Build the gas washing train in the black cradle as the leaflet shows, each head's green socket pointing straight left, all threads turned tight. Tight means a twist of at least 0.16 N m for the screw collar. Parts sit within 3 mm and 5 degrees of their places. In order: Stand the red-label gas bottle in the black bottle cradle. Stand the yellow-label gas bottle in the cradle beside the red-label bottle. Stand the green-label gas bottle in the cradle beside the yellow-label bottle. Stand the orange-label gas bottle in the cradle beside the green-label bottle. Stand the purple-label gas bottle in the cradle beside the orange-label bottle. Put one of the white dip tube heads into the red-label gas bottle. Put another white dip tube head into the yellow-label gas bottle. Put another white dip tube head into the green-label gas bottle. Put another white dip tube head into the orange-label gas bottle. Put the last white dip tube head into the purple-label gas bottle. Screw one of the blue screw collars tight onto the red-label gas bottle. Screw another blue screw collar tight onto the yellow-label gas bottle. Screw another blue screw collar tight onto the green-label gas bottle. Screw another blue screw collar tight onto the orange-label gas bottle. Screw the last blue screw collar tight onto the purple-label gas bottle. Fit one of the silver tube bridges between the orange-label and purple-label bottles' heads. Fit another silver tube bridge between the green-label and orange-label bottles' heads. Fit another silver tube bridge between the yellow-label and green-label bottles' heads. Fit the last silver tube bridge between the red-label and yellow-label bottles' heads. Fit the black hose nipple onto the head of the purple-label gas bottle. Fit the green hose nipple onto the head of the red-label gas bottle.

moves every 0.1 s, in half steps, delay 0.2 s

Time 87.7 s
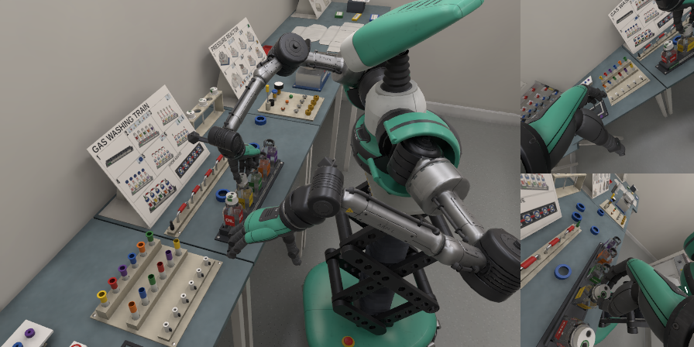C539 R481695488505600500537499593023t516524624i524563625m506562625r490543556l478542551e514619527 L496656380500600500593500464096t515512623i521394624m504394625r487393622l472396602e592644360

Rt499498500i500501500m500502500
Rt500498500i500502500m500502500
Rt500498500i500503500m500503500
Rt500495500i500507500m500508500r500499501l500499501
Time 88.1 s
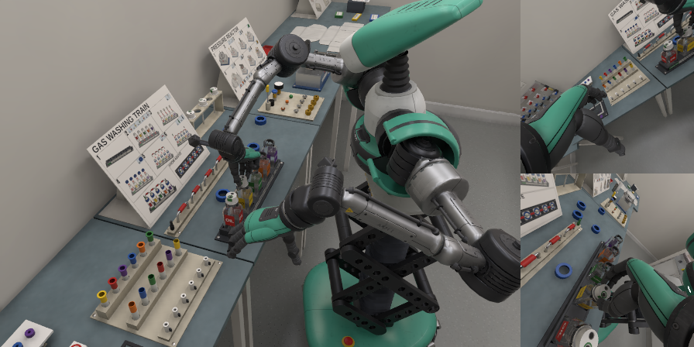C539 R481697488505600499537499593027t515522624i524564625m506564626r490543556l478542551e514619527 L496656380500600500593500464096t515512623i521394624m504394625r487393622l472396602e592644360

Ri500508500m500510500r500499502
Rt500498500i500507500r500498506l501498505
Rt500501500r500499504l501499504
Rr500498507
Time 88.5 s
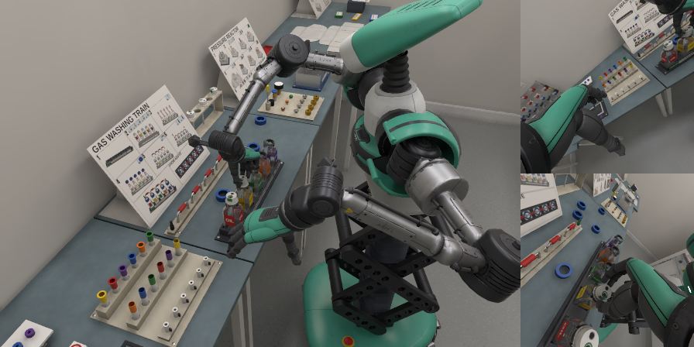C539 R481697488505600499537499593039t515518624i524572625m506573626r490542557l478541552e514619527 L496656380500600500593500464096t515512623i521394624m504394625r487393622l472396602e592644360

Rl501499503
Rr500499504
Rl501499502
Rr500500501l500500502
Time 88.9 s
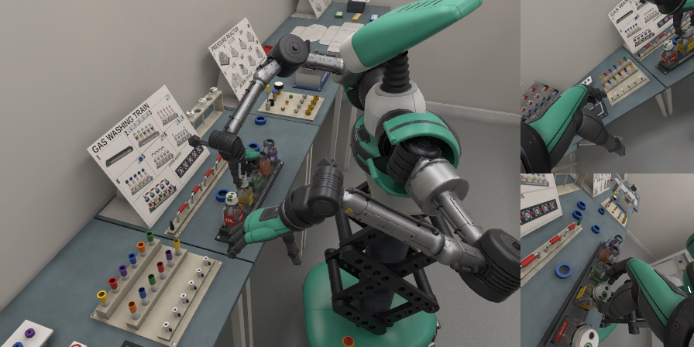C539 R481697488505600499537499593040t515519624i524574625m506575626r490540564l479539557e514619527 L496656380500600500593500464096t515512623i521394624m504394625r487393622l472396602e592644360

hold
R500484502500498500500t500499500i500501500
R498458509500492500500e498492525
R493440531500484500500e496486552
R486442567500478500500e502470574
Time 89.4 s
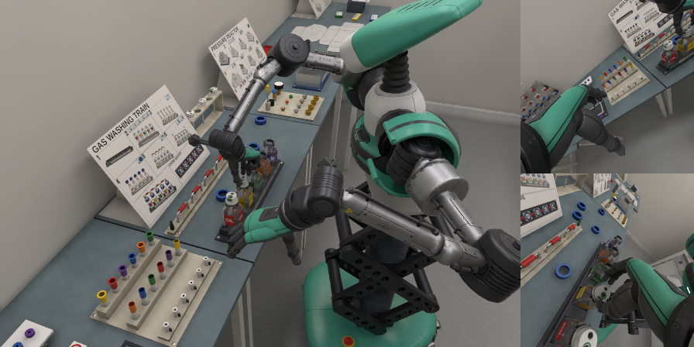C539 R480693488505600500535499594041t515519624i524575625m506575626r490540566l479539559e514618529 L496656380500600500593500464096t515512623i521394624m504394625r487393622l472396602e592644360

R479462598500474500500e509462586
R474482613500474502500e515464593
R473498618500474502500e517476595
R474504620500474502500e521482594
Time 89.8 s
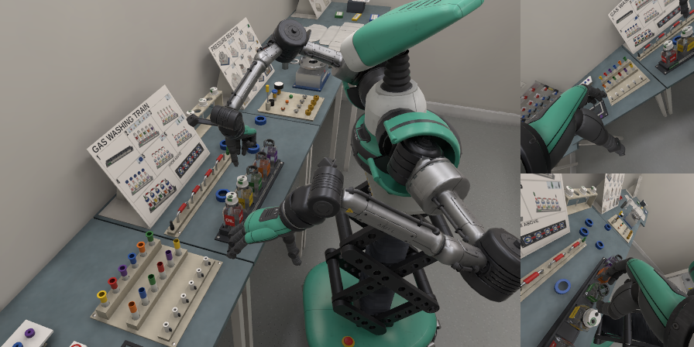C539 R477685505504600500519500598041t515519624i524575625m506575626r490540566l479539559e515612545 L496656381500600500593500464096t515512623i521394624m504394625r487393622l472396602e592644360

R476506619502474500500e525490593
R476502619502476500500e531492591
R476506619500476500500e533504593
R474504620500476502500
